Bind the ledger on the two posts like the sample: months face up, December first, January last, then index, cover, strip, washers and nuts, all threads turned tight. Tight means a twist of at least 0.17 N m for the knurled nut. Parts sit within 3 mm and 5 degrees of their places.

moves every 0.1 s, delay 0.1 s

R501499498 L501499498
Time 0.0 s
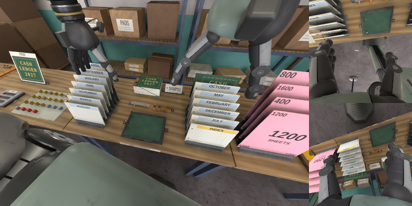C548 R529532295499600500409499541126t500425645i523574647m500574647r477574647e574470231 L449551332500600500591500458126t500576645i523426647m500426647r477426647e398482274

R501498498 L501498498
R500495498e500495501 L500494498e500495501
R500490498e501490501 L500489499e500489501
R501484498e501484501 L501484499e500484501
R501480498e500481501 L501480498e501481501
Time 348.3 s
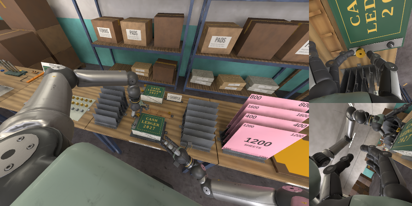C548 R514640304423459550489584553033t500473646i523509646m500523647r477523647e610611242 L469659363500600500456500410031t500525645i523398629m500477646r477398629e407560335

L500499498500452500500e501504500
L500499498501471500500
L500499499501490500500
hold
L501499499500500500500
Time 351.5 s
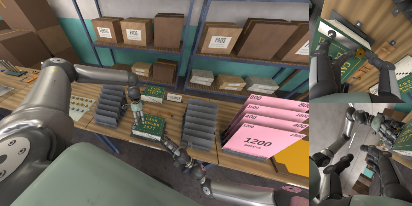C548 R514640304423459550489584553033t500473646i523509646m500523647r477523647e610611242 L469660363500600500475500597018t500519644i523421645m500483646r477418644e409554337

Lt500481492m500528486r500501500
Lt500485494m500522490r500502501
L501498499501499500500t500495498m500508497r500501501
L501498499501498500500t500501500m500500501r500499500
L501499499500497500500m500499500
L501499498500496500500t500501500
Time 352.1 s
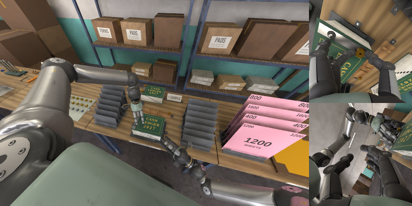C548 R514640304423459550489584553033t500473646i523509646m500523647r477523647e610611242 L469660363500600500475500597020t500520644i523422645m500482646r477419644e409554337

L500499498500495500500t500501500m500500499
L500499499500493500500t500503500m500498500
L500499499500484500500t500504500m500497500
L500499498500475500500
L500499498500463500500t500502500i500492496m500498500r500493496e500503500
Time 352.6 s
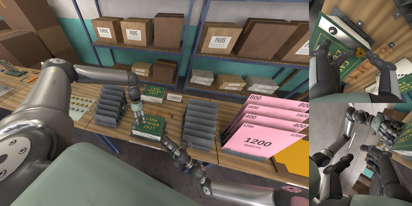C548 R514640304423459550489584553033t500473646i523509646m500523647r477523647e610611242 L469660363500600500461500592026t500523645i523422645m500479646r477418644e408554337

L500499499500454500500i500484491m500498500r500489493
L500499499500450500500t500501500i500483491r500485490
L500499499500450501500i500484490r500486490e501504500
L500499499500449501500i500489492r500489492
L500499498501449500500i500493494
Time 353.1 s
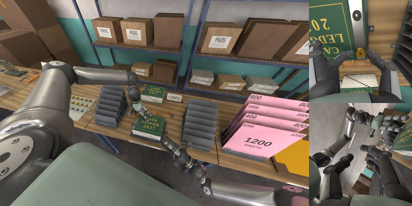C548 R514640304423459550489584553033t500473646i523509646m500523647r477523647e610611242 L469660363500600500405500532031t500525645i523405636m500477646r477404635e408557336

L500500498501448500500r500497497
L500499499500449500500r500498498e501504500
L500499499500448500500i500497497
L501499499500449500500r500496497
L501499498500448500500e502504501
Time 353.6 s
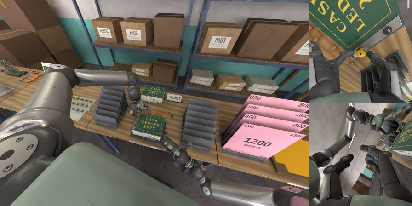C548 R514640304423459550489584553033t500473646i523509646m500523647r477523647e610612242 L469660363500600500419500441031t500525645i523400632m500476646r477400632e407560336

L500499498501448500500i500496497r500498498
L500498499501448500500
L500499499500452500500
L500499499500470500500i500499499
L500499498500489500500
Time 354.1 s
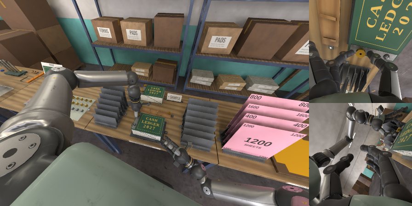C548 R514639304423459550489584553033t500473646i523509646m500523647r477523647e610611242 L469659363500600500501500400031t500525645i523397629m500476646r477398629e407562335

hold
hold
L500499499500502500500t500499500m500501500
L500499499500503500500t500496500m500505500
L500499499500503500500
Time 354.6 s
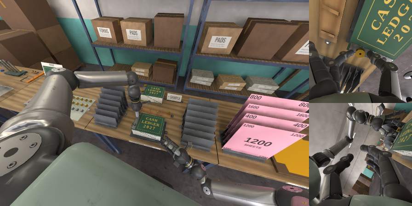C548 R514640304423459550489584553033t500473646i523509646m500523647r477523647e610611242 L469659363500600499510499401031t500525645i523397629m500476646r477398629e406562335

L501499499501503500500t500496500
L501499499501504500500t500496500m500505500
L500499498500506500500t500496500
L500499498500510500500t500501500m500501500e503496502
L500500499500518500500t500492497i500503503m500514494r500502502
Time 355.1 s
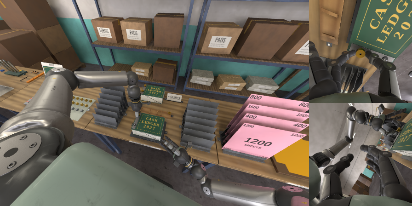C548 R514640304423459550489584553033t500473646i523509646m500523647r477523647e610611242 L469659363500600500502500400022t500521645i523397629m500481647r477398629e406562335

L500500499500533500500t500483493i500506505m500527487r500506505
L500499498500545500500t500478491i500506505m500533483
L500498498500551500500t500479491i500506505r500506505
L500499498500553500500t500479490i500506505m500532483r500506505e503493502
L500499499500554500500t500480491i500506505m500531484r500506505
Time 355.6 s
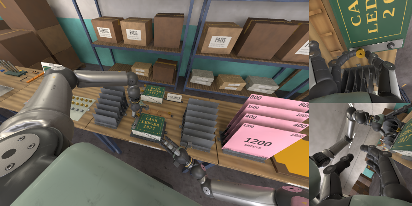C548 R514640304423459550489584553033t500473646i523509646m500523647r477523647e610611242 L469660363500600500441500419018t500519644i523403634m500483646r477403634e407561335

L500498499500553500500i500507505r500507505
L500498499500553500500m500531485
L500499499500553500500e503494502
L500498499500553501500t500481492i500503502r500502501
L500498499500554501500i500503502m500530485r500503502
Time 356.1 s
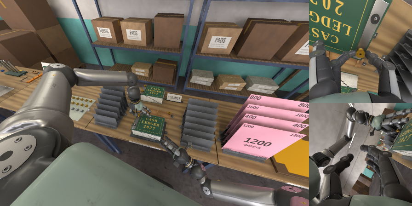C548 R514640304423459550489584553033t500473646i523509646m500523647r477523647e610611242 L469660363500600500400500505018t500519644i523411640m500483646r477411640e407558336

L500499499500552500500
L500498499500553500500r500503502e502492501
L500498499500554500500t500482492r500501500
L500498499500550500500
L501498499500530500500m500529486
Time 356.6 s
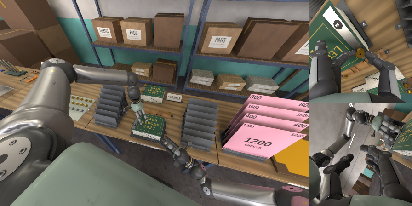C548 R514639304423459550489584553033t500473646i523509646m500523647r477523647e610611242 L469660363500600500452500587018t500519644i523414642m500483646r477415642e408554336

L500498499501511500500r500503501
Lr500505502
Lr500505503
Lt500486495m500523490
L501499499500499500500t500495499m500508498r500499500
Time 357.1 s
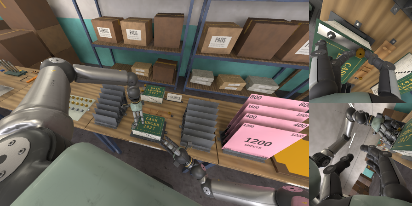C548 R514639304423459550489584553033t500473646i523509646m500523647r477523647e610611242 L469660363500600500477500597018t500519644i523414642m500483646r477419643e408554336

L500499499500498500500t500501500m500500501r500497498
L500498499500497500500m500499500
L500499498500496500500t500501499
L501500498500495500500m500500499
L501499498500493500500t500503500m500498499
